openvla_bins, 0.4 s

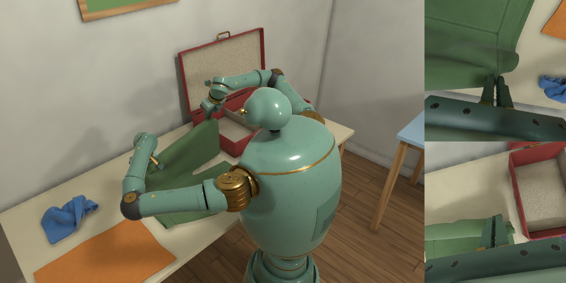R -21 -126 1516, -27 51 82, 75 -42 51, 4. L -301 129 1388, -22 60 77, -75 39 -53, 6. Base. Camera 1037, -4 -82 -57

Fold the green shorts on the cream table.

128 128 128 128 128 128 0 128 128 128 128 128 128 14 48 138 128
